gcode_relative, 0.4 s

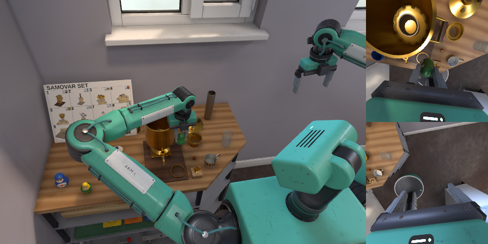R 473 -276 1270, -4 -18 -98, -2 -98 18, 110. L 517 210 1022, 1 -1 -100, 3 -100 1, 33. Base. Camera -146 373 1786, 69 -17 -71, -19 -98 5

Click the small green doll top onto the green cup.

T1 G91 G1 X0.0 Y0.4 Z0.1
T2 G91 G1 X-31.7 Y89.8 Z-6.3 A0.0 B0.0 C0.0 S22.9
